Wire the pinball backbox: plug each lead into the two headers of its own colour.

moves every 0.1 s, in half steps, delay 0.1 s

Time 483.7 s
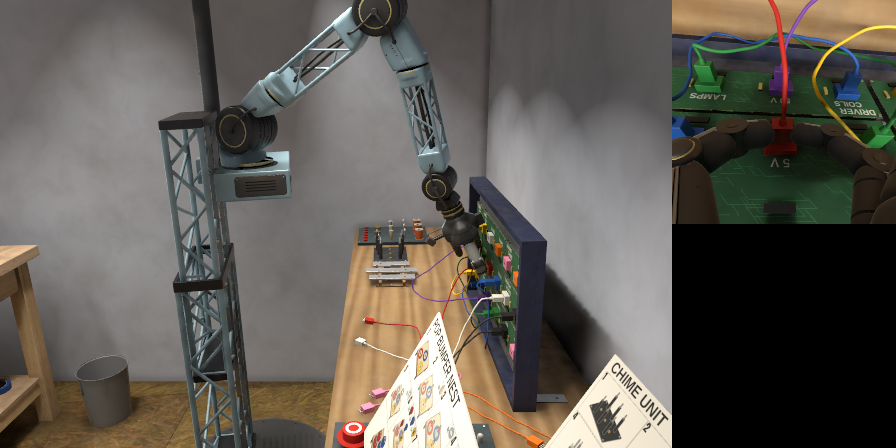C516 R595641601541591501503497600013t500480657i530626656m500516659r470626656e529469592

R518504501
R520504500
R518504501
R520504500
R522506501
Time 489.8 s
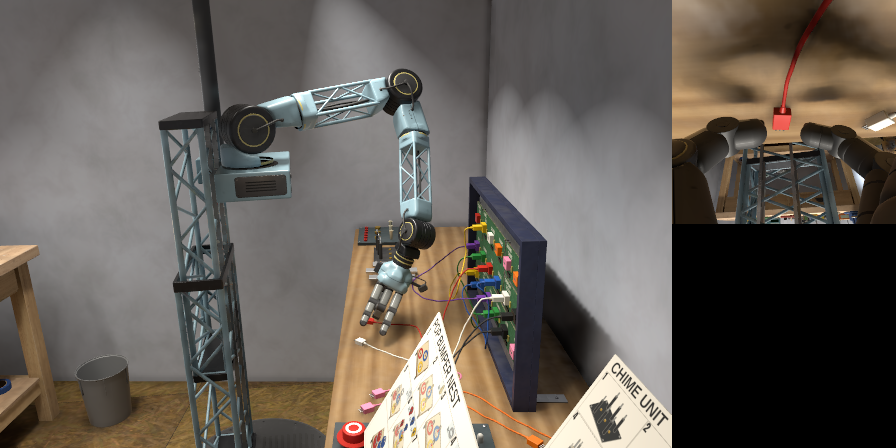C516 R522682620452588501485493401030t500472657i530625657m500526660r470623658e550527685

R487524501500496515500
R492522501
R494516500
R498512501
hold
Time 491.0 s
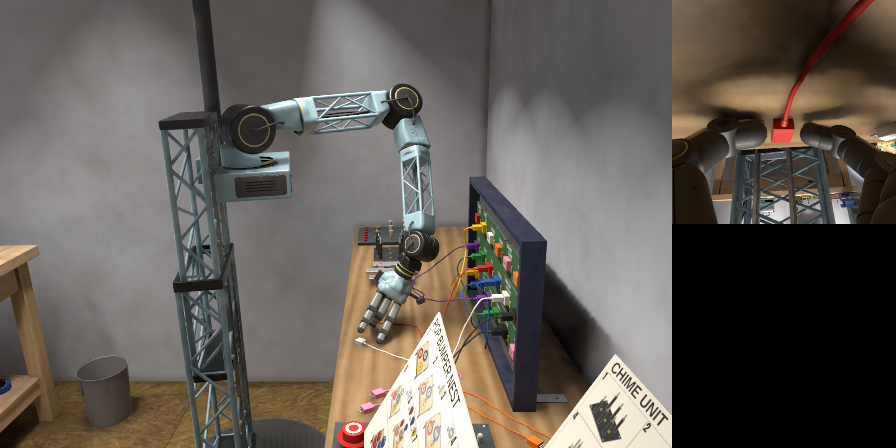C516 R519688621445584500488492401026t500474657i530625657m500523660r470623658e551534686

Rt500503500m500495500
Rt500503500m500495500
Rm500495500
Rt500499500m500499500r500501499
Rt500500499i500499501m500497498r500499500
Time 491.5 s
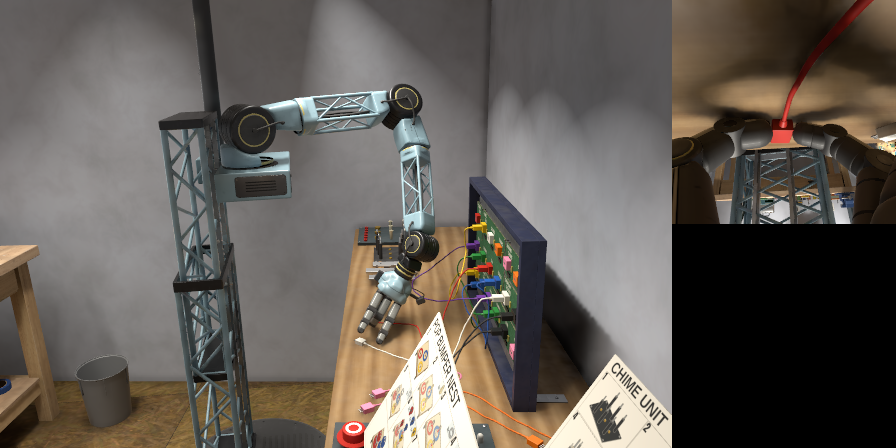C516 R519688621445584500488492401017t500478658i530625657m500518660r470623658e551534686

Rt500502498i500495504m500494496r500496503
R500496500t500506497i500492507m500490494r500494505
R502490499t500509496i500492507m500486493r500495504
R504476500503498501500t500509496i500492506r500495503e497482503
R507462501504494500500t500510496i500491506m500486494r500496503e495468504
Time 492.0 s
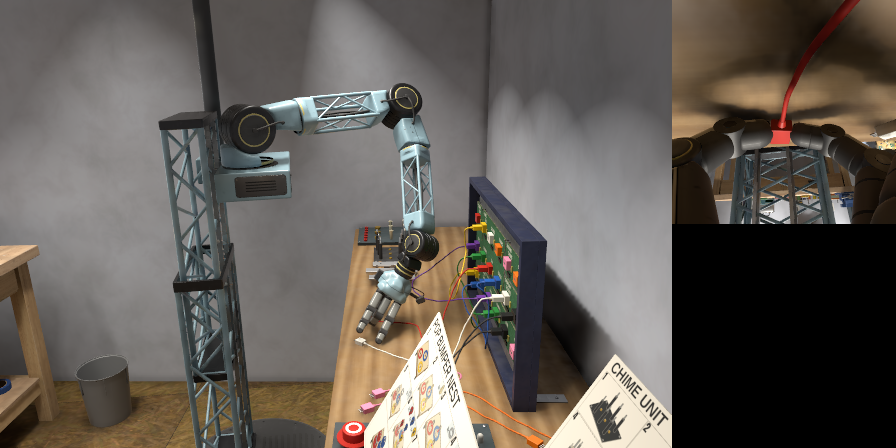C516 R519686620445584500488492401014t500478657i530618663m500515658r470613667e550533686

R509446505511484500500t500509496i500492506m500488495r500497502e492450508
R508438508519472499500t500505498i500492505m500493497r500499500
R511434511526460494500i500492505m500493497
R509434511531452487500t500506497i500495503m500491496r500498501
R512432512532448482500t500507497i500495503m500489495r500494503
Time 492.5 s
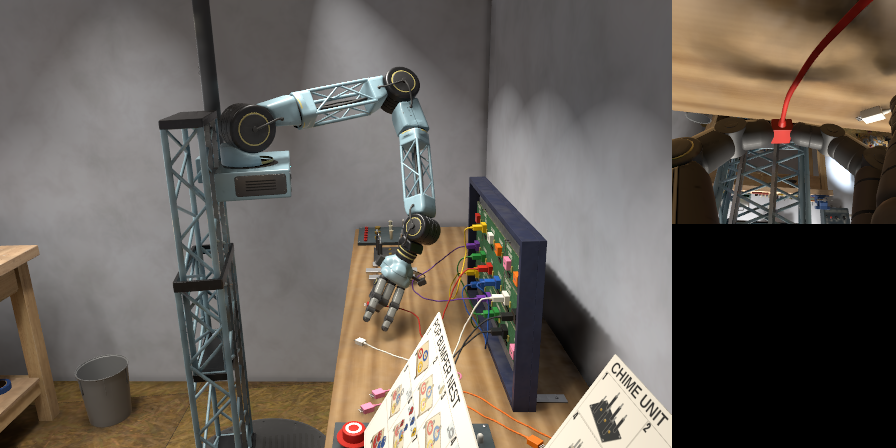C516 R522672622448586500511506401014t500478657i530605672m500516660r470607670e548513684

R510432513532446482500t500508496i500495503m500488494r500493504e480380458
R513432514529444481500t500509496i500496502m500486493
R511432515527442482500t500510495m500485492r500495502
R513432516525442481500i500499500
R517436519525442481500i500498501m500484492r500497501
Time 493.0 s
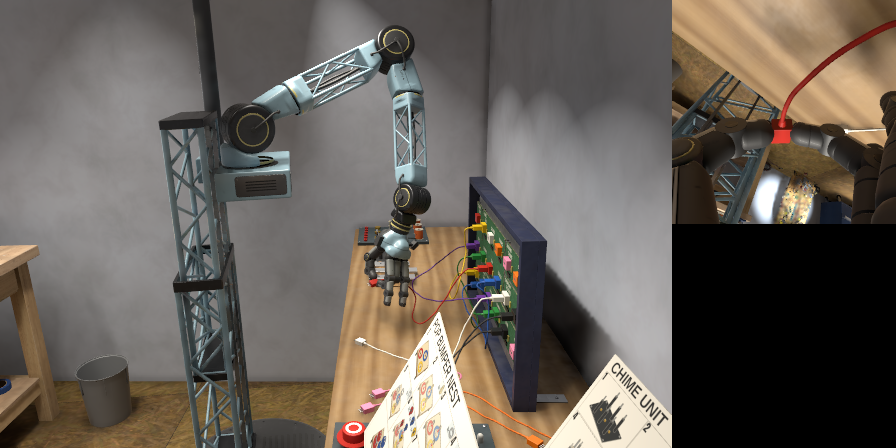C516 R525655626463593501559524423014t500479657i530600674m500516660r470599675e541482671

R523440523523442482500t500510495i500497501r500496501
R528442525520442481500
R533444527518440481500e450418458
R533444527516440480500i500497501e449424461
R534446529513440479500e448430459
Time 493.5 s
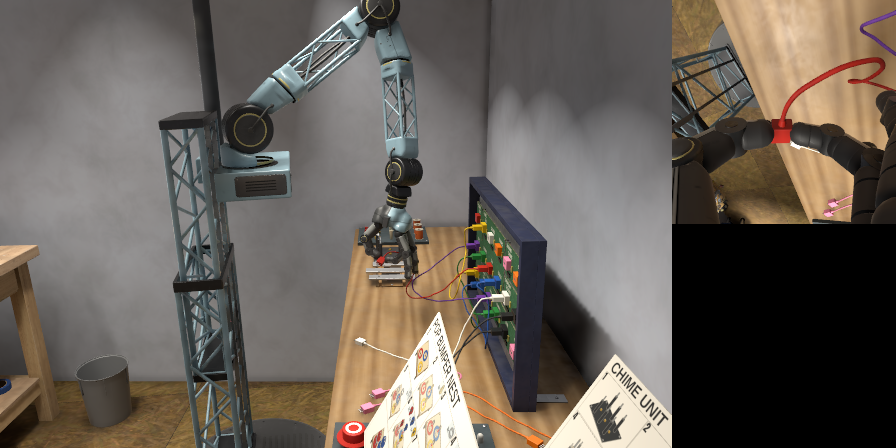C516 R532640632479598503592521468014t500479658i530597675m500516660r470594676e529460659

R534446529511440480500e446432455
R536448528509438481500e445438458
R534446529509438479500e446442460
R534448529506438478500e450448463
R538452528503440477500e454456463
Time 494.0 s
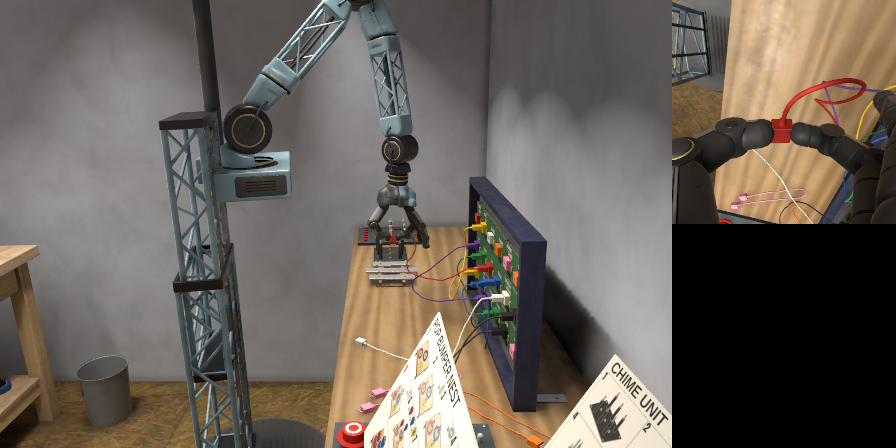C516 R541626640495600504597503523014t500479658i530595676m500516660r470594676e515444649

R546466526501440478500
R553478523500438478500
R561490520498438479500
R567498520495438478500
R569502519493440477500
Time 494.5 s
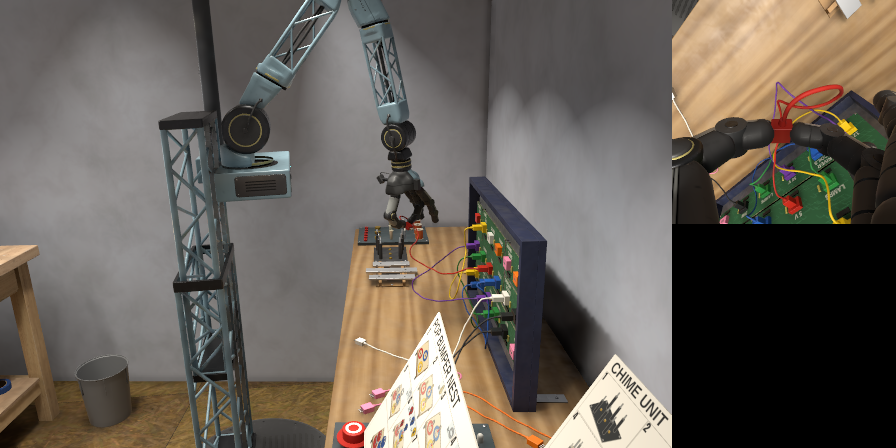C516 R554619646512599506570488571014t500479658i530595676m500516660r470594676e512441640

R569504519492440475500
R567502520490440476500
R569502519488442477500
R568502517485448476500
R566504513487456475500
